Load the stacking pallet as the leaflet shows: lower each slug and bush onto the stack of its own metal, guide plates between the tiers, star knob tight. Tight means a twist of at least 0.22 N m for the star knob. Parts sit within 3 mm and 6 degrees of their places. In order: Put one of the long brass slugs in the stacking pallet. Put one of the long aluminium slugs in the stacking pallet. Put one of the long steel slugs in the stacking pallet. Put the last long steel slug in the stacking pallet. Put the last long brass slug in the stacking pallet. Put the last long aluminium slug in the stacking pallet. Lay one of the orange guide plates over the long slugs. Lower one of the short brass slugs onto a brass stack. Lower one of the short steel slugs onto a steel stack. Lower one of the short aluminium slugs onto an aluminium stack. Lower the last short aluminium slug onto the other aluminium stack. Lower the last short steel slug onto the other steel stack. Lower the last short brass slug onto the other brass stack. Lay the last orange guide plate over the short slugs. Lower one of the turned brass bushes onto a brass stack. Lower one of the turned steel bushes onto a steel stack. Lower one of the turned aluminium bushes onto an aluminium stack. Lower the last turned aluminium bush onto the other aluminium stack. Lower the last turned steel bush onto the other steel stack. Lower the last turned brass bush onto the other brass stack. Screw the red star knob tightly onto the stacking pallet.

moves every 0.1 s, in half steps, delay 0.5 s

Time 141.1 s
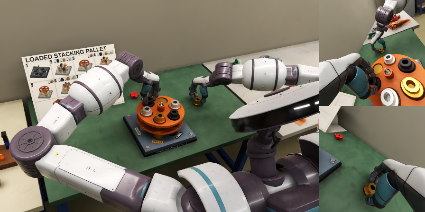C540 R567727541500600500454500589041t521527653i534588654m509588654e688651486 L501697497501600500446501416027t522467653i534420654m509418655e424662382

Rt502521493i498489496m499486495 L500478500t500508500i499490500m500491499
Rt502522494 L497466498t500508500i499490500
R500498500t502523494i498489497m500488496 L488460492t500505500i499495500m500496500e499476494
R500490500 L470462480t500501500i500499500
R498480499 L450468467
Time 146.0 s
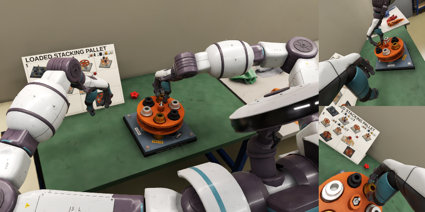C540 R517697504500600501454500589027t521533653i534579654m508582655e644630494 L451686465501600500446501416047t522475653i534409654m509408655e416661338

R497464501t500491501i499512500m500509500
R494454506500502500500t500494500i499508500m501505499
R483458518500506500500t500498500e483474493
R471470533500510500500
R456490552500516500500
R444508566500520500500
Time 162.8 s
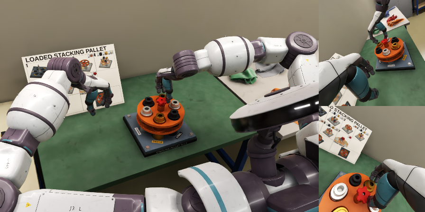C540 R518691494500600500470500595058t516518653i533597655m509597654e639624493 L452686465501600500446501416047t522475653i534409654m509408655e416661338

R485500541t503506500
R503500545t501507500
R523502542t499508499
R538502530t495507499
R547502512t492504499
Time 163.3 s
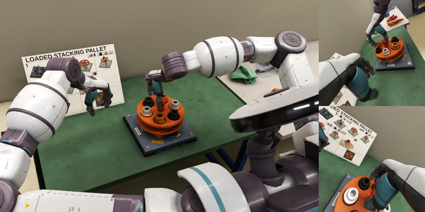C540 R508691494501600499470501595065t523512654i533597655m509597654e628624492 L451686465501600500446501416047t522475653i534409654m509408655e416661338

R549502492t490499500
R543504471t490494500
R526504457t493490501
R506504451t497488501
R489502455501500498500t501489501
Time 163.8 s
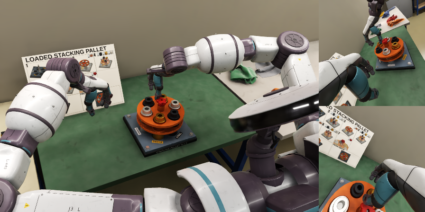C540 R513691503500600499471501596050t528526652i533597655m509597654e635625493 L451687465501600500446501416047t522475653i534409654m509408655e416661338

R480502465t503492501
R478502476t505495501
R479502484t506497501e475492498
R487500494t506500500e485492497
R494500498t504502500
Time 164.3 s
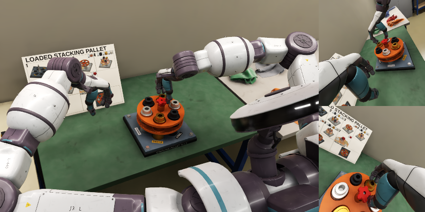C540 R518691495500600500470500595056t515520653i533597655m509597654e640625493 L452686465501600500446501416047t522475653i534409654m509408655e416661338

Rt503504500
Rt502504500
Rt501505500
R502500497t499501500i500496500m500497500
R506500492i500493500m500493500
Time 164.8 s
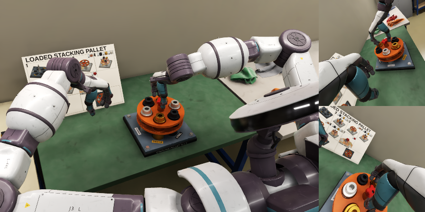C540 R514691490501600500470500595063t522513653i533597655m509597654e633623492 L451686465501600500446501416047t522475653i534409654m509408655e416661338

R509498489i500490500m500490500
R511498488i500489500m500489500
R508500488i500489500m500489500
R504500493i500489500m500489500
R503500495500506500500t500505499i500497499m500500499
R502502494498516499500t501516498i499493497m500496497
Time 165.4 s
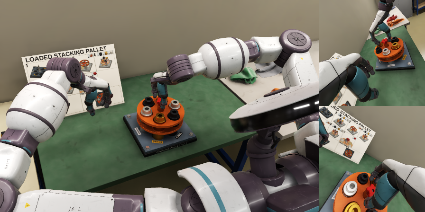C540 R515691489500600500470500595055t522515653i533590655m509591655e634623492 L451686465501600500446501416047t522475653i534409654m509408655e416661338

R502502494498544499500t502527496i498488496m499491495
R501502496500580500500t502531493i497483495m499485494e417478488
R499500494500588500500i497483495
R497500493499572497500t501528493i497477494m499481494e422484484
R499500494499556497500e437464475
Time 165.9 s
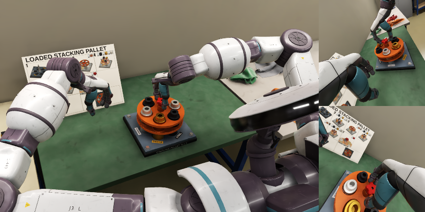C540 R516691488500600500474500596046t522518653i534585656m509584655e634622492 L451687465501600500446501416047t522475653i534409654m509408655e416661338

R499500494501550498500e443464474
R498500492501550498500t501529492
R497502493499550497500
R497502493498550499500e453490483
R496502492498550499500e457470474
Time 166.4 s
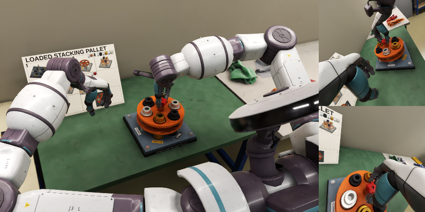C540 R516691488499600500540501592035t522528652i534584655m509582654e615616488 L452687465501600500446500416047t522475653i534409654m509408655e416661338

R496502492498548499500e463482480
R496502492498548499500e468502491
R496502492498550499500e470510494
R494502494500550500500
R494502494500550500500
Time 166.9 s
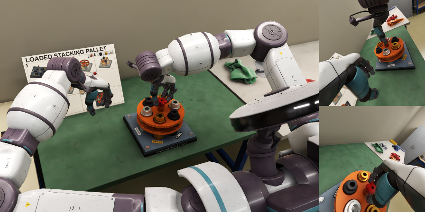C540 R516691488500600500577500564035t523528653i534584655m509582655e603612483 L452686465501600500446500416047t522475653i534409654m509408655e416661338

R494502494499550502500
R494502494497550501500
R493502496497548501500
R493502496500538500500
R493502496500520500500
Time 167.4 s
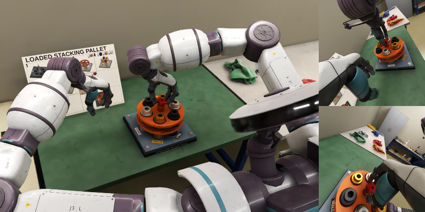C540 R516691488500600501596499528035t523528653i535584655m509582655e598613482 L452686465501600500446500416047t522475653i534409654m509408655e416661338

hold
hold
R493502496499510502500e497496498
R493502496499524502500
R493502496499536502500
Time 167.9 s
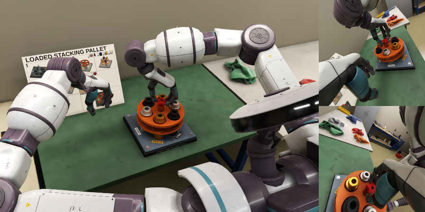C540 R516691488501600501599499488035t523528653i535584655m509582655e595617483 L452686465501600500446501416047t522475653i534409654m509408655e416661338

R493502496499546502500t499528492
R492502497500550500500
R492502497500550500500
R494502498499550502500e513504506
R494502498499550502500
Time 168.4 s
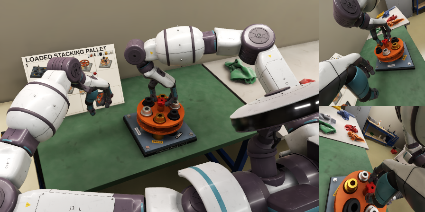C540 R516691488501600500597499476034t523528653i535584655m509582655e595616483 L452686465501600500446501416047t522475653i534409654m509408655e416661338

R494500498499550502500
R494502498499550502500
R494502498499550502500
R494500498501552503500t498529492e533494508
R494500498501552503500
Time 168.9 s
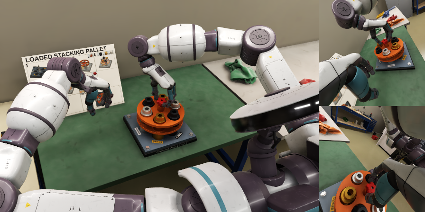C540 R517691488501600500573499432034t523527653i535583655m509581655e598618485 L452686465501600500446501416047t522475653i534409654m509408655e416661338

R493500500499548502500
R491502499499530502500t503530492i496482494
hold
R488500499t509531492
hold
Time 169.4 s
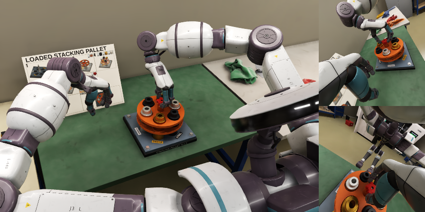C540 R517691488501600501535500406035t519526653i535582655m509582655e607617487 L452686465501600500446501416047t522475653i534409654m509408655e416661338

R488500499501506503500t510531492
R488500499501516503500
R488500499499528502500t511531492m499481492e517490499
R488500499500542500500
R488500499502548501500t515531492m498480492
